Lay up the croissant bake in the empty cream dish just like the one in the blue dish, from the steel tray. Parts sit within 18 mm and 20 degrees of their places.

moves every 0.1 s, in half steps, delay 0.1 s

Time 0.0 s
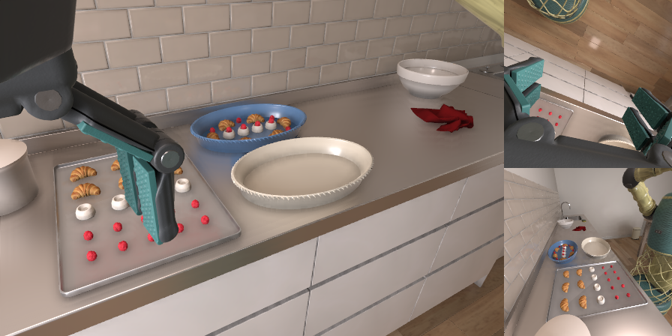C531 R471530277500600499420499441112e546485371

hold
B505500500
B518500500
B534500500
B545500500
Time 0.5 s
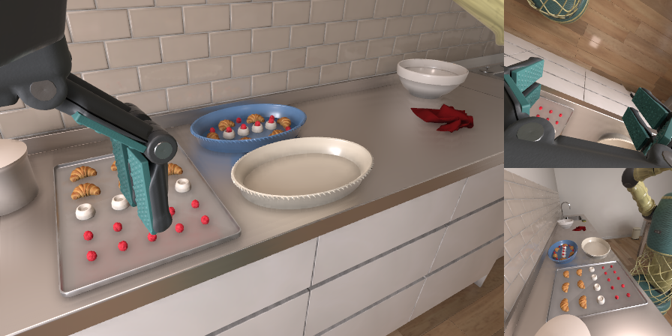C531 R469529280499600500420499441112e544485374

B549500500
B546500500
B536500500
B521500500
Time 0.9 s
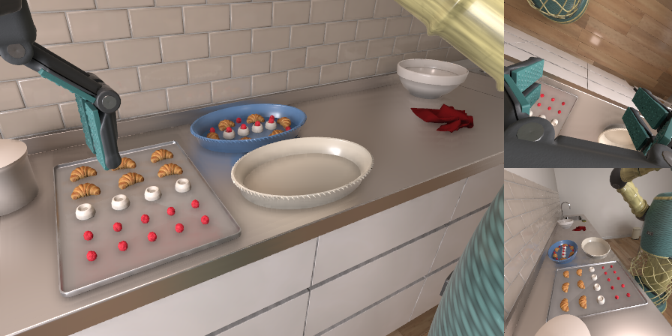C531 R456530297500600499420499441112e533485390

hold
hold
hold
hold
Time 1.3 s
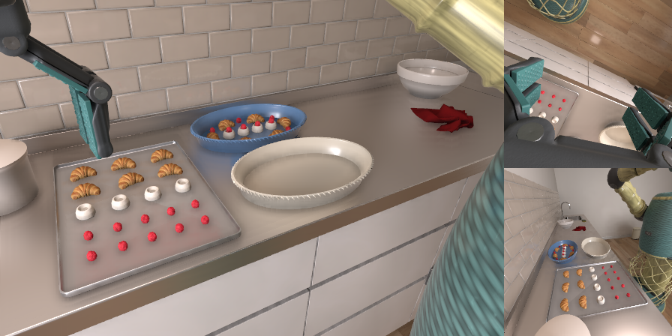C531 R455530299500600499420499441112e529485394

hold
hold
R503500501500502500500
R506504523502508499500
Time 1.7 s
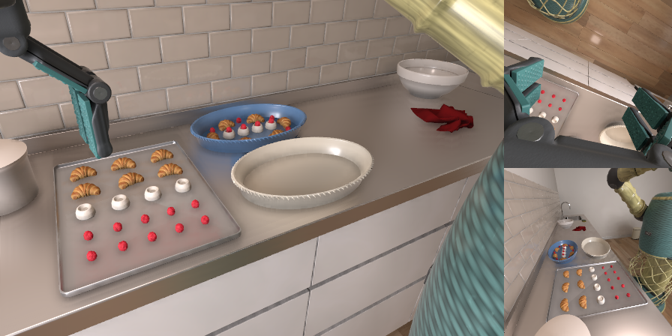C531 R454530299500600499420499441112e529485394

R512508549502516499500
R521512573502526499500
R528514590500532500500
R530516600500534500500
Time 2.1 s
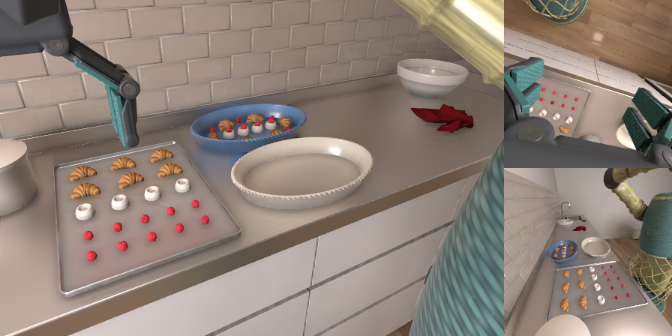C531 R457532311500600500412500453112e535484400

R528516602500536500500
R528516602500536500500
R528516600502536499500
R528518600502536499500
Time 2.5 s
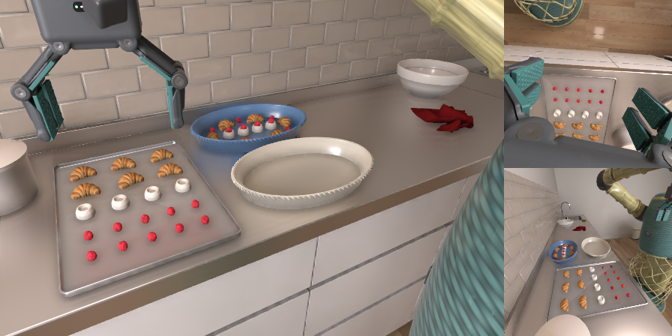C531 R463536333500600500402499478112e549485415

R530518600500536500500
R530516602500534500500
R528516602502534499500
R528518602501536497500
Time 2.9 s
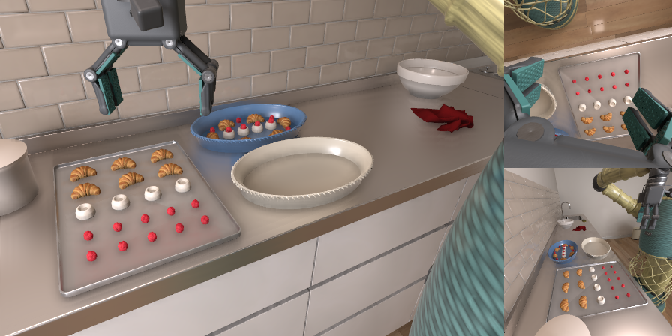C531 R469539355499600500400499504112e564486427

R527516599499536498500
R526516597500534500500
R526516590502532499500
R521512569502524499500
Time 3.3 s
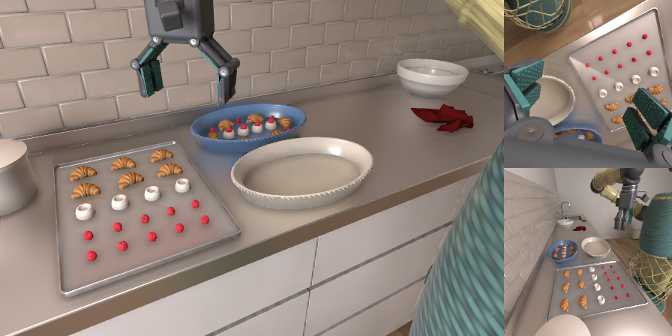C531 R475543377500600499405500530112e578489435

R513506544502516499500
R505502521502508499500
hold
hold
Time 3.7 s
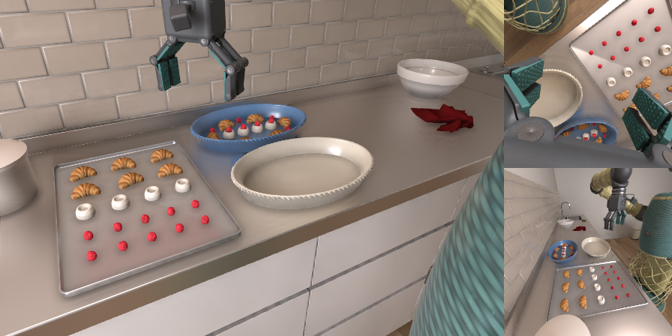C531 R477544386500600500408500540112e585490438

R499500498
R496502501500500500460
R482504508500498500460
R463512515501494502460
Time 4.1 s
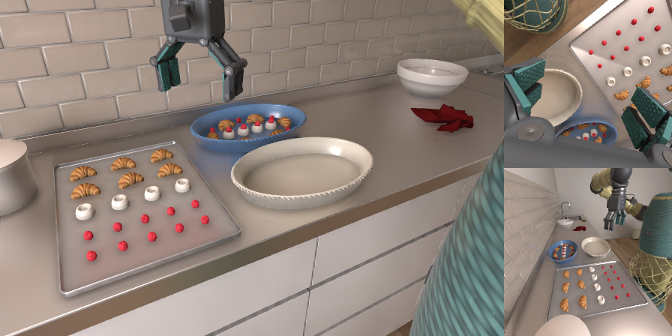C531 R477545386500600500408500540102e585490438

R448536520500492500460
R444560523500490500460
R450578521500488500460e456552508
R461588515501488502467
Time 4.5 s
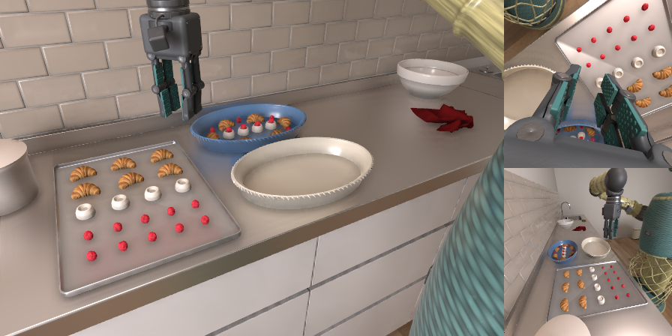C531 R466554390501600500406500534023e577494438

R470596512501488502500
R476596510501488502500
R482598508501488502500
R485598505500488500526
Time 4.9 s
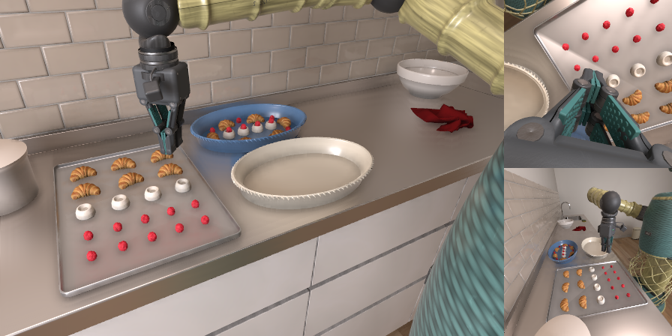C531 R459574393500600500403500525000e570506440

R489596504500488500500
R489586504501488502500
R494566502501490502500
R496544501
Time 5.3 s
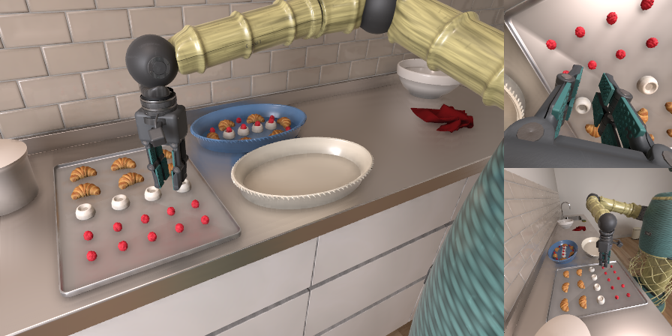C531 R457594394500600500401500517026e566516442

R498520501500498500500
hold
hold
R500526500e497520503
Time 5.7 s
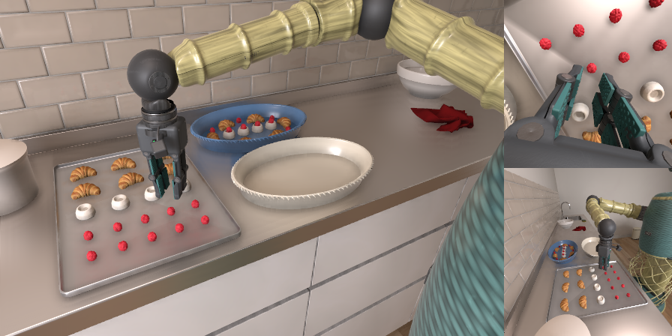C531 R456598394500600500401500515026e565520442

R498550501e493532504
R498560501e493534504
R498546501
R499528498
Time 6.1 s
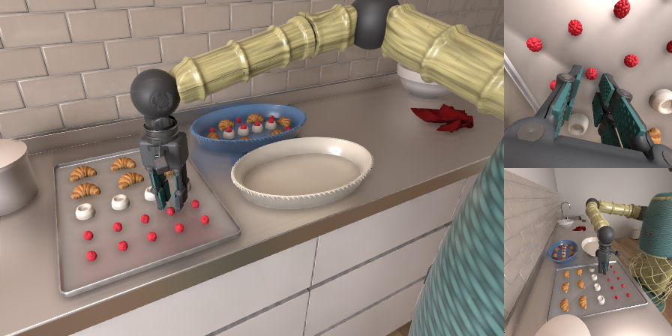C531 R456608394500600500401500515026e564525443

R500510500
hold
hold
R500500500500500500490
hold
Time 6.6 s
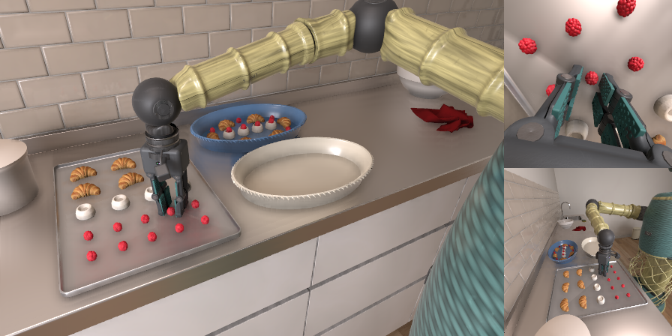C531 R456610394500600500401500515026e563527443

hold
hold
R500496500
R500474500
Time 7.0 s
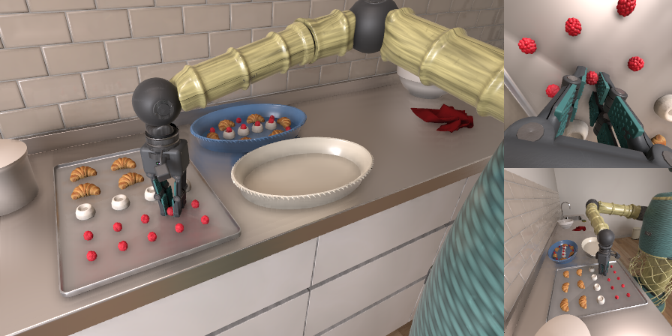C531 R456610394500600500401500515016e563527443

R504448501
R529432505
R558430510
R586444517
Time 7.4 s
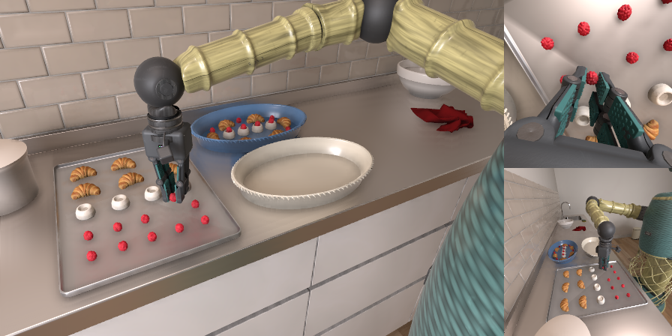C531 R460599395500600500401500515016e567522443

R603468522
R609486522e606492532
R611494522e607500529
R611500522e608502525
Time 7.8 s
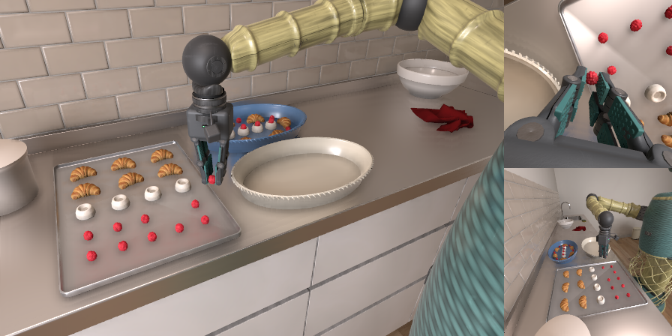C531 R482593400499600500401499515016e587516449

R611504523e610502520
R609508522e608508514
R600514521
R575520515
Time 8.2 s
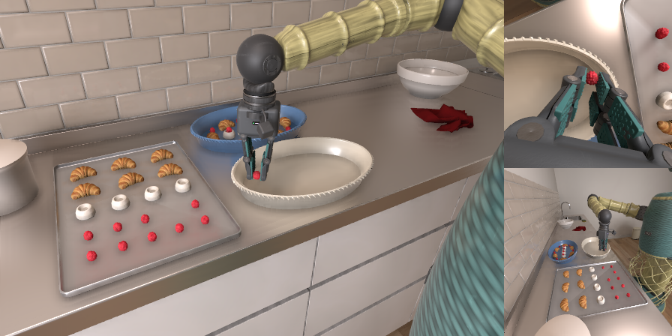C531 R505594405499600500401499515016e611517454

R547522507
R522516501
hold
R500502500
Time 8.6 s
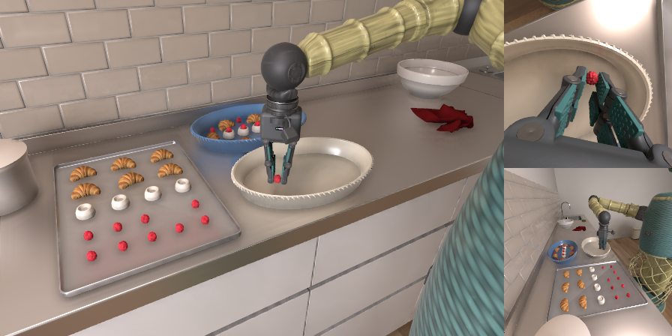C531 R514597407500600500401500515016e622519455

R500500500
hold
hold
hold
R500526500
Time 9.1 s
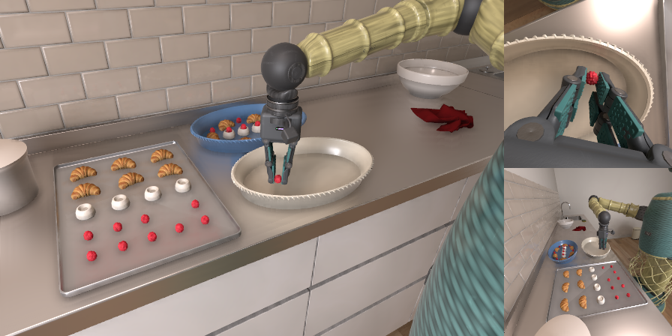C531 R514597407500600500401500515016e622519455

R500550500
R501558502
R501546502e491528505
R500528500
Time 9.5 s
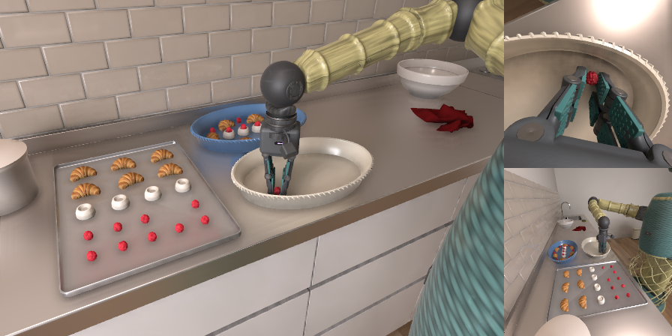C531 R514607407500600500401500515016e621523456

R500510500500500500506
hold
R499500498
hold
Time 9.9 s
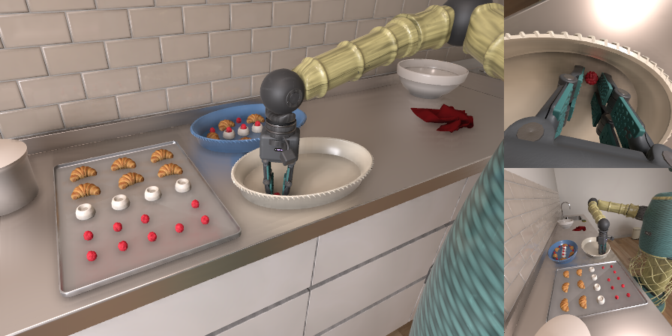C531 R514609407500600500401500515022e620525457

R500496500
R500474500
R497448497
R479430488
R454428477500500500478
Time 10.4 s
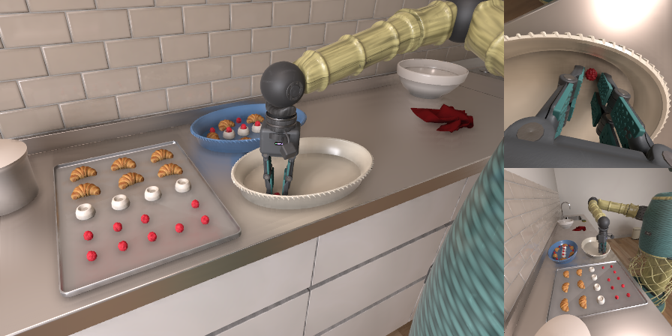C531 R514604407500600500401500515022e621522456

R427448466e425470490
R409474455e399484488
R399494450e385492484
R399502450e385496480
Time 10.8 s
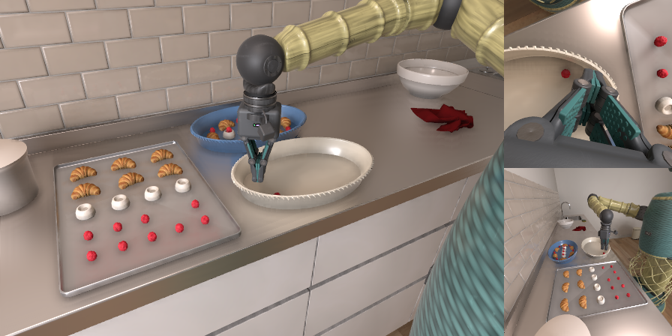C531 R500593400500600500401500515000e606516453

R403512451501500502500e390502476
R413522456501500502526e401508475
R437530469e429520484
R464534482
